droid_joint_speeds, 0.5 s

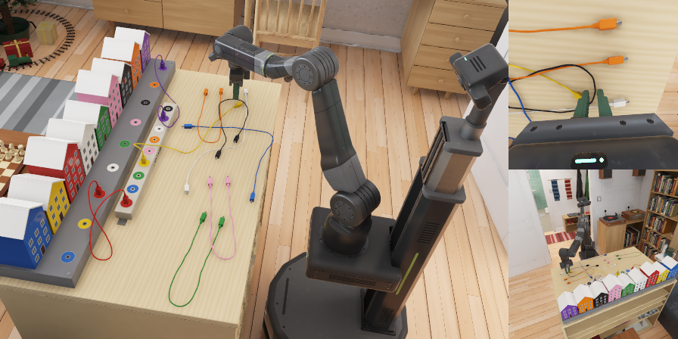R joints 34 39 58 0 84 -40, 505 -383 896, -1 0 -100, 11 -99 0, 15. Torso joints 263. Base. Camera 299 1066 1962, 6 -71 -70, -99 -15 7

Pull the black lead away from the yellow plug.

[0.01, 0.03, 0.04, 0.01, -0.08, 0.20, 1.00, 0.000, 0.000, 0.000, 0.000]
